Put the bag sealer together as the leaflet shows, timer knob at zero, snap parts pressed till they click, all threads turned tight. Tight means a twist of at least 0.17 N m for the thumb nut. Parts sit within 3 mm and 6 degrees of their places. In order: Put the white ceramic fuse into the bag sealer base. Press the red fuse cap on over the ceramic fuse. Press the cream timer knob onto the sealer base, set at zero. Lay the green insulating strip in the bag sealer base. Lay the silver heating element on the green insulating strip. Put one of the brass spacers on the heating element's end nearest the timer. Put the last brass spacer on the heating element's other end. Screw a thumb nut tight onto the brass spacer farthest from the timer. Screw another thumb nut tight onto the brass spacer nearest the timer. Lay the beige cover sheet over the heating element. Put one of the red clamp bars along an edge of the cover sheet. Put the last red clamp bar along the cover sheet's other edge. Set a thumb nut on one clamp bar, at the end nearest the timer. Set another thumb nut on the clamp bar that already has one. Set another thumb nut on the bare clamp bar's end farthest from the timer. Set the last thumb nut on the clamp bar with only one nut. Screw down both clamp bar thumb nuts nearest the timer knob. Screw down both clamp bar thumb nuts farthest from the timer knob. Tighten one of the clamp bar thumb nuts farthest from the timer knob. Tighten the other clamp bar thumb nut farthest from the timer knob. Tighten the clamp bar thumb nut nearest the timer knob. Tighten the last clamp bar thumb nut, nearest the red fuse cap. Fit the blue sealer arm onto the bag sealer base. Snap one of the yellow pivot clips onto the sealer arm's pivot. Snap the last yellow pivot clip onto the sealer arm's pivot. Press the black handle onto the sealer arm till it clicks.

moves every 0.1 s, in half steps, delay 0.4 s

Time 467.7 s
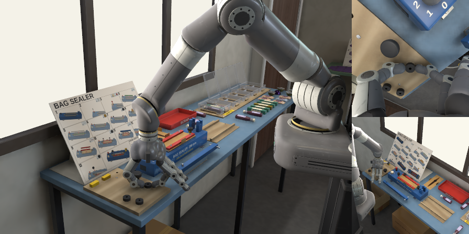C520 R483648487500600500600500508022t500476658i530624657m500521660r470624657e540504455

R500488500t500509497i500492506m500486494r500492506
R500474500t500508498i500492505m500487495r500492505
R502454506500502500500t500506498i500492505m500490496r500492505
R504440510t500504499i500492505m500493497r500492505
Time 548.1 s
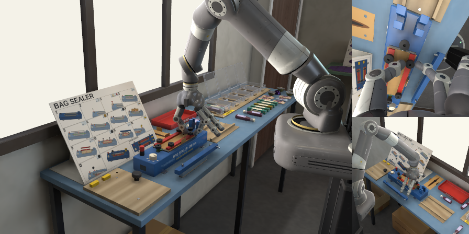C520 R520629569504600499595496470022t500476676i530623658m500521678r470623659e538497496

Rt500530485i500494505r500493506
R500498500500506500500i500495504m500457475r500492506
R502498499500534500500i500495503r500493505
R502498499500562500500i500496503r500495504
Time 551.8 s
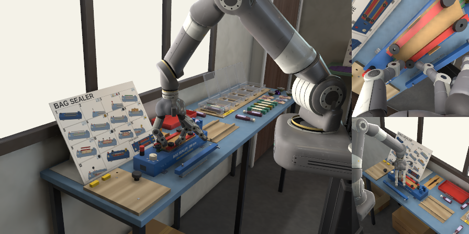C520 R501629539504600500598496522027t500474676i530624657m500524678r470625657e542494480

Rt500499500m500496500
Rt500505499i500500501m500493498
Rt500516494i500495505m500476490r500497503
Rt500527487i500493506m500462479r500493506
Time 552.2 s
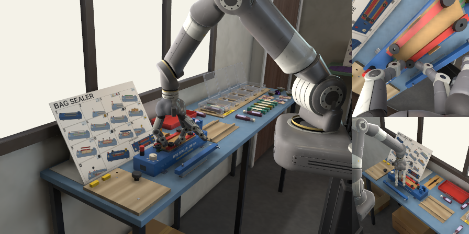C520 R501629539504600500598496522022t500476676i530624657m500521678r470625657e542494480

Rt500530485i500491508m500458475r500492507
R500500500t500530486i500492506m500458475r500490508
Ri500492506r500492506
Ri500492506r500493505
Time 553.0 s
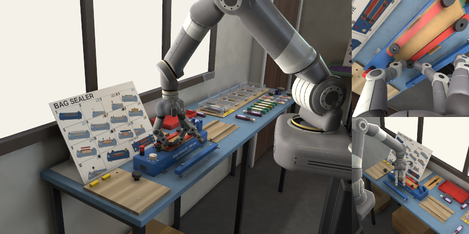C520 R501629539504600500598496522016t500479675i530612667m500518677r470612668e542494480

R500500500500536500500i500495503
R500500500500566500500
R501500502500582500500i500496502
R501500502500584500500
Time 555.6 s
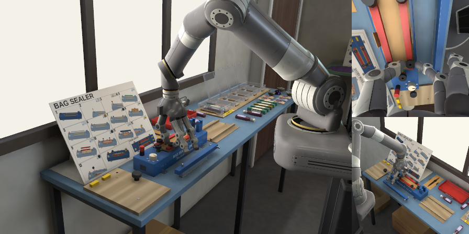C520 R501629539503600497573496432022t500476675i530598675m500522678r470607671e536503469

R500498500500430500500t500498501i500527481m500496500r500518486
R500500500500456500500t500503499i500526482m500492497r500517487
Rt500515494i500515490m500475489r500510492
Rt500527488i500496503m500462479r500498501
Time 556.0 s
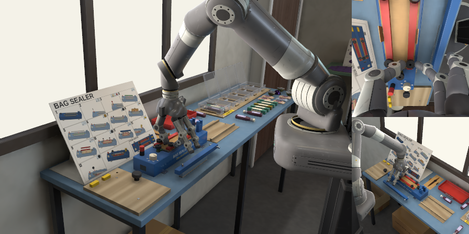C520 R501629539504600499591496458023t500476675i530598675m500522678r470607671e538499473

Rt500529487m500459477r500492506
Ri500492506m500459477r500492506
Ri500492505r500492506
Ri500492505r500492505
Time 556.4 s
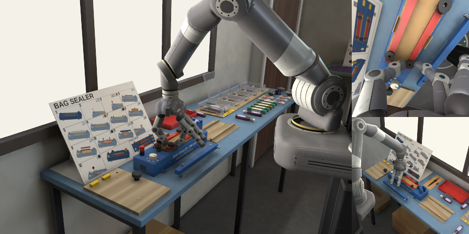C520 R501629539504600499599496484019t500476675i530621660m500519677r470621660e539497475

R501498497500506500500i500492505r500492505
R501498497500534500500i500492505r500492505e496506493
R501500497500562500500i500493504r500492505
R501500497500574500500
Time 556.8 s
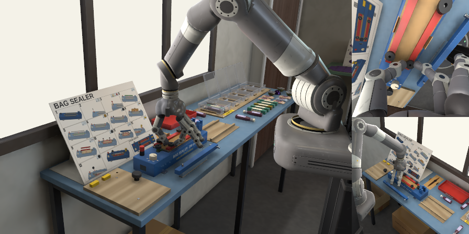C520 R501629539504600500599496484017t500478674i530609669m500519677r470611668e539497475

R498500494498572501500
R496502493497546499500i500498501m500458476
Rt500518492i500498501m500467482
R494510499500504500500m500467481
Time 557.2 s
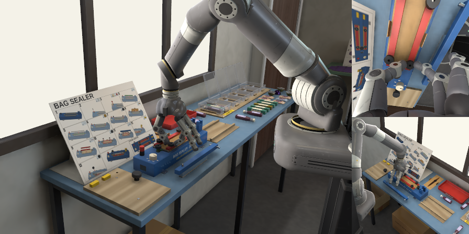C520 R501629540504600499592496461015t500479674i530601674m500518677r470603673e538499473

hold
Rt500517492i500499500m500466480
hold
Rt500510496i500507496m500476488r500506496
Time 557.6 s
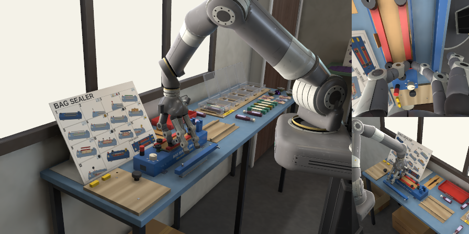C520 R501627539503600497573496432002t500487671i530599675m500512675r470599675e536501470

Rt500496501i500517490m500496498r500514491
Rt500486504i500520487m500512503r500523484
R494508499t500484505i500518488m500515504r500519486
R496498500t500482506i500513490m500516504r500512490
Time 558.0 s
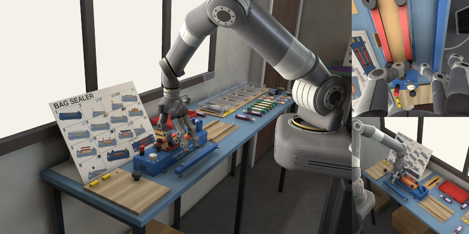C520 R501627539503600498573496432002t500487671i530597675m500512675r470599675e537501470

R498486501t500483506m500508502
R498460504499494498500t500493502m500500501
R493446504499484498500t500501500m500497500
R480468513497462495500t500504499i500501499
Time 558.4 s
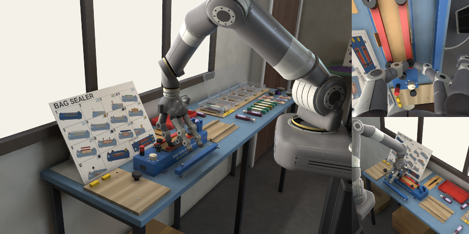C520 R501627539503600497573496432019t500480673i530619661m500523678r470621660e537501470

R468500520495440492500
R463516524495430492500
R465518522497430492500
R470514519498440494500t500501500
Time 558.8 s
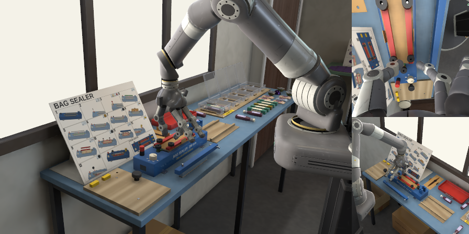C520 R499619540504600497579495439032t500470677i530624657m500525679r470625657e540498470

R474512514498452494500
R485512510500468496500
R492512505502482499500
R497514502
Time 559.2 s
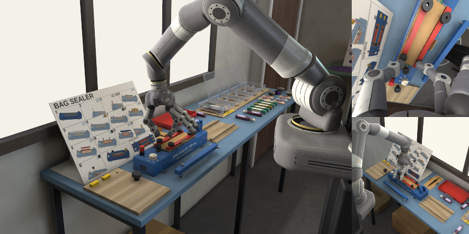C520 R492622545512599498598488487028t500473676i530625657m500524678r470625657e535501479

R500518500
R500522500
R500520500
R500512500
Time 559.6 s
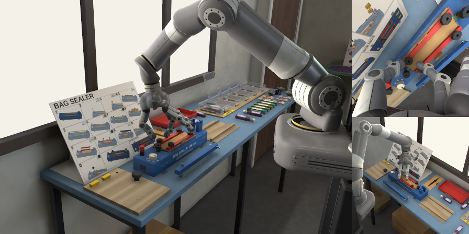C520 R489625547515599501598485508028t500473676i530625657m500524678r470625657e532504482

hold
hold
Rt500504500m500495500
Rt500505500m500494500
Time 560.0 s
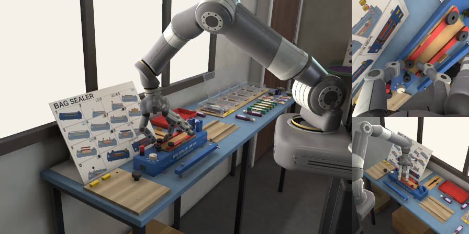C520 R489629547515599501599485508028t500473676i530625657m500524678r470625657e531506482

Rt500505500m500494500
Rt500501499m500498499
Rt500512496i500497503m500482493r500497503
Rt500523490i500493506m500466483r500494505
Rt500531485i500493506m500456474r500493506
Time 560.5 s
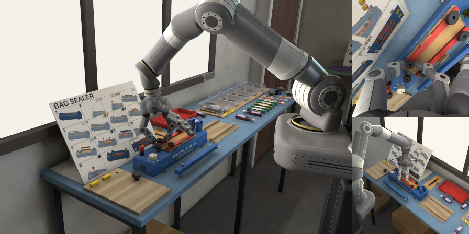C520 R489629547515599501599485508022t500475676i530625657m500521679r470625657e531506482

Ri500492506r500492506
Rt500530485i500492506r500492506
Rt500530486i500492506m500456474r500492506
Ri500492505r500492505
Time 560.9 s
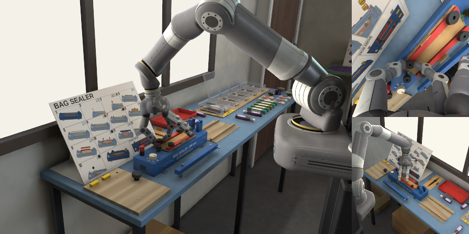C520 R489629547515599501599485508017t500478676i530620661m500518678r470621660e531507482

Ri500492505r500492505
R503498501500508500500i500492505r500492505
R503498501500546500500i500492505r500492505
R503498501500588500500r500492504
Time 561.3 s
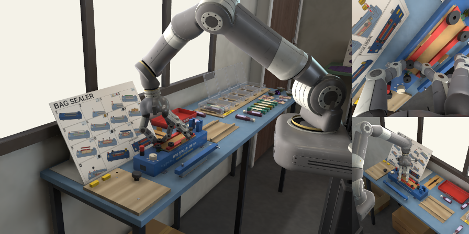C520 R489629547515599501599485508016t500478675i530611668m500518678r470612667e531507482

R502498503499606498500i500497501r500493503
R502498503499602498500
R503498501500566500500i500499500r500497502
Ri500496501r500498501
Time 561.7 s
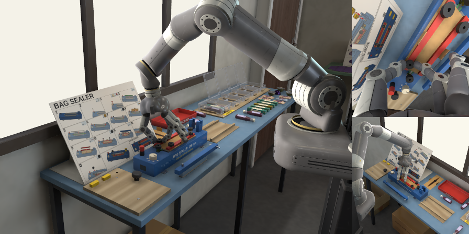C520 R489629547514599498598485485016t500478675i530602674m500518678r470602673e530508482

hold
hold
Rt500516494i500501500m500476489
Rt500499500i500503499m500499500r500501500
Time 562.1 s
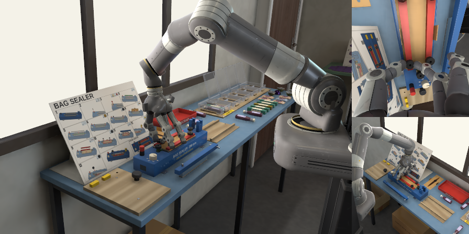C520 R489629547511599490573485433016t500478675i530599674m500518678r470596676e527513480

Rt500499500m500501500
Rt500498500i500501500m500502500
Rt500498500m500502500
hold
Rt500499499
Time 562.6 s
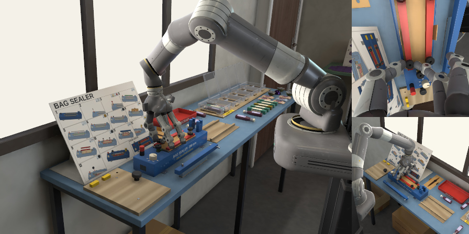C520 R489629547511599490573485433020t500476676i530597675m500519678r470595676e527513480

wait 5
R500500500500484500500
R500500500500452500500
R499500498500430500500i500505497m500502500r500505497
R499500498500424500500t500501501i500515491m500503500r500516491
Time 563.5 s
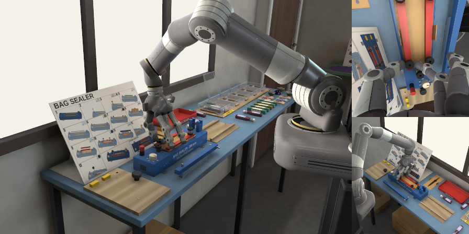C520 R489629547511599490572485433024t500474675i530598675m500521678r470596676e527513480

R500500500500442500500t500506501i500526482m500494500r500528481
R501498502500474500500t500509501m500494500
R500500500500494500500t500499500
Rt500506497i500503497m500491496r500504497
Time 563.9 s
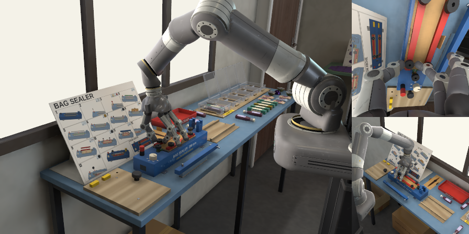C520 R489629547514599495593485466025t500474675i530601674m500522678r470598675e528511481

Rt500517492i500495504m500473487r500496504
Rt500528487i500493506m500459477r500493506
Rt500530486i500492506m500456474r500493506
Rt500530486i500492506r500492506
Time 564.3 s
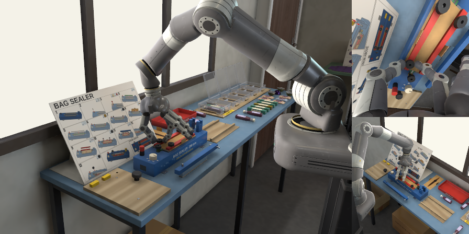C520 R489629547515599497598485484021t500475676i530624657m500520679r470624657e529509482

R502498499500518500500i500492506r500492506
R502498499500550500500i500492505r500492506
R501498502500570500500i500492505r500492505
R501498502500576500500i500492505r500493505
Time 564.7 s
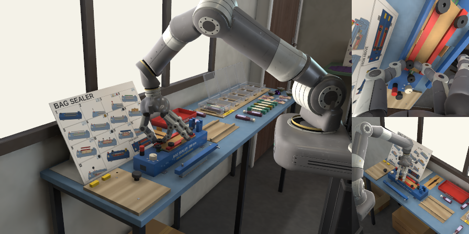C520 R489630547515599497598485484018t500477675i530616664m500518678r470617663e529509482

R501498502500560500500t500528487i500492505r500495503
R501498502499528498500i500492504r500496502
Ri500493503r500500499
Ri500495502r500498501
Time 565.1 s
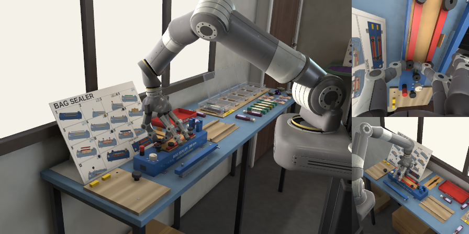C520 R489629547512599492584486448016t500478675i530607670m500518678r470607670e528511481

Ri500497502r500496502
hold
hold
Ri500499500r500497501
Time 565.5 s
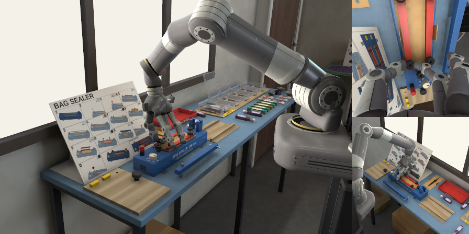C520 R489629547511599489573485433016t500478675i530597675m500518678r470604672e526513480

hold
Rr500497501
Rr500497501
hold
Rt500521491m500466482
Rt500507498m500488496r500501500
Rt500499500m500501500
R502498499t500498500m500502500
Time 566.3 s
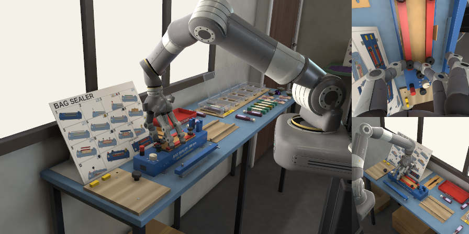C520 R489629547511599490573485433016t500478675i530595676m500518678r470595676e527513480

R502496499t500497500m500502500
R502484499t500497500m500503500
R504470500t500497500
R521456492501498502500t500495500i500514493m500506500r500514492
R545452481504494502500t500497500i500520489r500520488
R581472470506490506500i500522486r500522486
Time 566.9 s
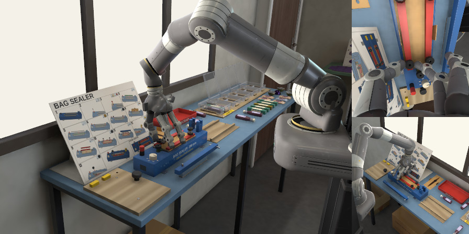C520 R489629547511599489572485433022t500475675i530595676m500520678r470596676e527513480

R605500460507488507500i500515489r500515489
R616514455507486507500i500511491r500509493e573432466
R613518457507486507500t500500501r500505495
R590532467506490506500i500504497
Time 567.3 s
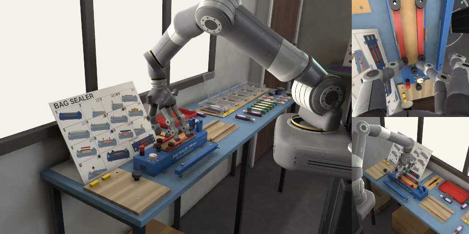C520 R496620544509599492575488435032t500471675i530610668m500526678r470611668e536501474

R560548476504494502500i500502498r500501499
R527548487r500503497
R508536497500498500500r500503497
R501520502r500505496
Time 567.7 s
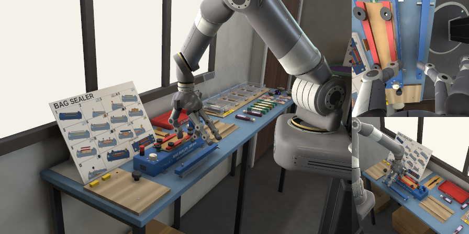C520 R518622536503600497581496441033t500471675i530622659m500527678r470624658e548490469

R500508500i500501500
Rr500505496
Rr500504497
Rr500502498
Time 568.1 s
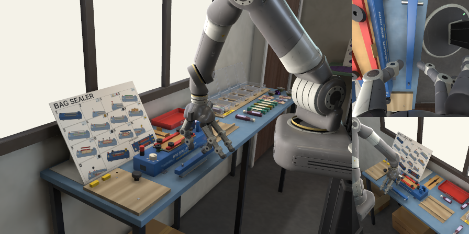C520 R526632533501600499583498444033t500471676i530624657m500527678r470620661e547491471

hold
hold
hold
hold
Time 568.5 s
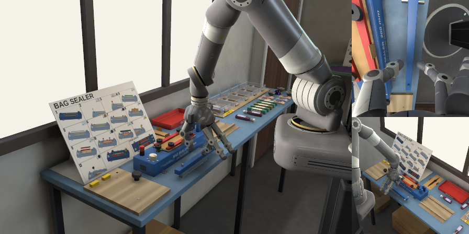C520 R526633533501600499583498444033t500471676i530625657m500527678r470625657e547491471

R500502500
hold
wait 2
R500506500
R500516500
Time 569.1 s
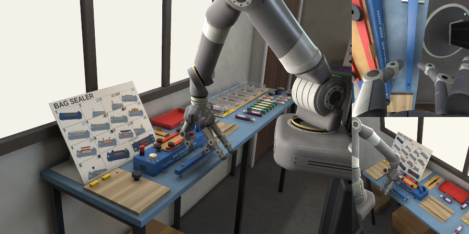C520 R526633533501600499583498444033t500471676i530625657m500527678r470623659e547491471

R501524502
R501528502
R500526500
R500518500t500505500m500495500r500502498
R500508500t500506500m500494500
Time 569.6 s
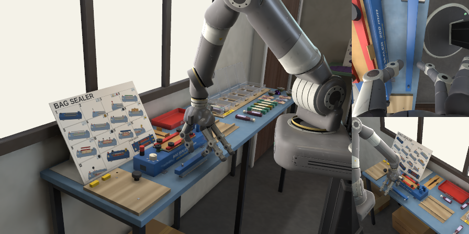C520 R526635533502600499583498444033t500471676i530625657m500527678r470623659e544493472

Rt500506500m500494500
Rt500506500m500494500
Rt500506500m500494500
Rt500501500m500494500
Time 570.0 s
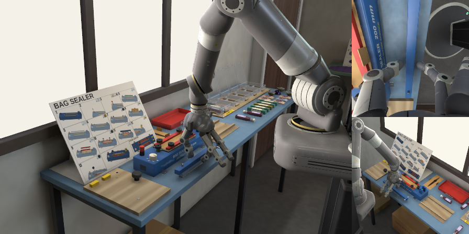C520 R526640533502600499583498444032t500471676i530625657m500526678r470623659e542495473

Rt500505498i500499501m500492497r500502498
Rt500514494i500496503m500479490r500499501
Rt500523490i500492506m500468483r500495504
R500498500t500524489i500493506m500466482r500492506
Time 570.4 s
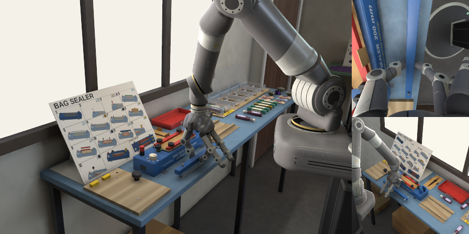C520 R526640533501600499583498444019t500478677i530625657m500520679r470622659e542495473

R500488500t500525489i500492506m500465482r500491507
R500474500i500492506r500492506
R499454503t500524490i500492506r500492505
R498438504i500492505r500496503
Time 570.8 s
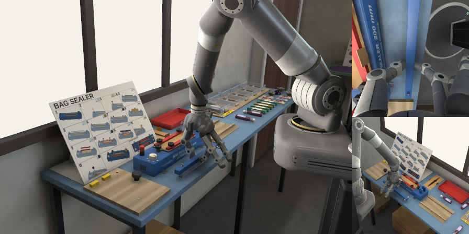C520 R526640533502600499583498444016t500479676i530619662m500518678r470618663e542495473

R498446504i500492505r500497502
R498466504r500496502
R499484503i500494503r500499501
Ri500495503r500499501
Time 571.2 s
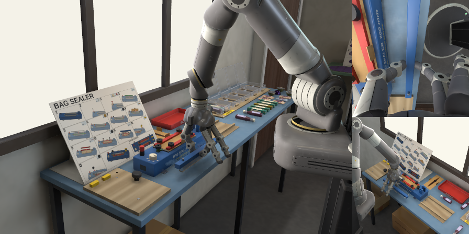C520 R526631533501600499583498444015t500479676i530609669m500518678r470608670e548490471

Ri500495502r500498501
Ri500496502r500500499
R498498501
R497486502i500496501r500498501
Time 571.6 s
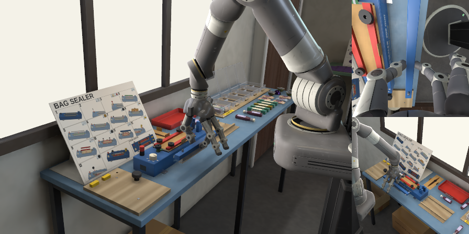C520 R525626534501600499583498444015t500479676i530602673m500518678r470606671e551488470

R492472510i500497501r500493504
R478468536
R458468564
R445470585
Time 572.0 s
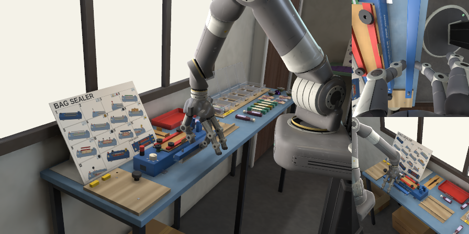C520 R525626534502600499583498444015t500479676i530597675m500518678r470605671e551488469

R442470591500498500500
R446474586
R453484575
R471504544
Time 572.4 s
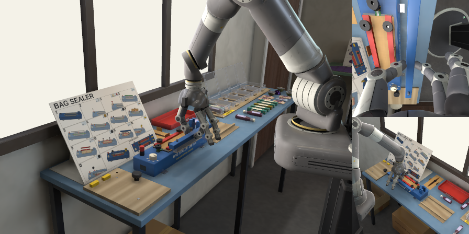C520 R519619544502600499583498444015t500479676i530595676m500518678r470598675e549488472

R490520514
R500516500
R501506497
hold
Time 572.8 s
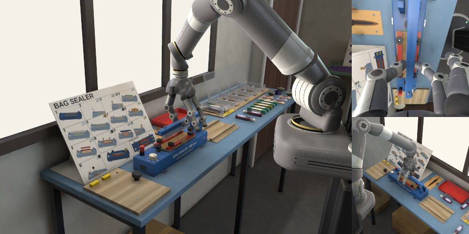C520 R507616562502600498583497445015t500479676i530595676m500518678r470598675e539497484

hold
hold
R502504499
R502512499
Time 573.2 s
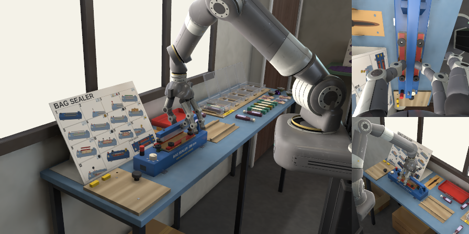C520 R507618562502600499583498445015t500479676i530595676m500518678r470598675e538498485

R502520499
R502524499
R500522500
R500516500
hold
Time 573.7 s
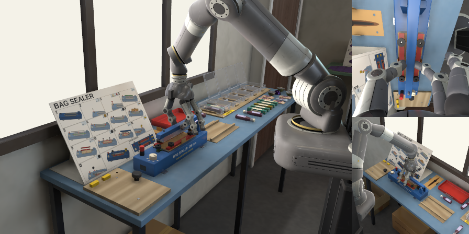C520 R507620562501600499583498445015t500479676i530595676m500518678r470598675e537499485

hold
hold
R500500500t500512495m500481492
Rt500501500m500499500
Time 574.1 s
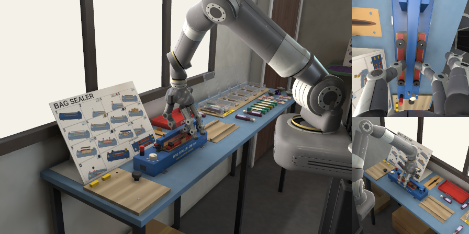C520 R507625562502600499583498445015t500479676i530595676m500518678r470598675e535501486

Rt500498500m500501500
R502498499t500497500m500502500
R502486499t500497500m500503500
R499470498500498500500t500501500m500499500
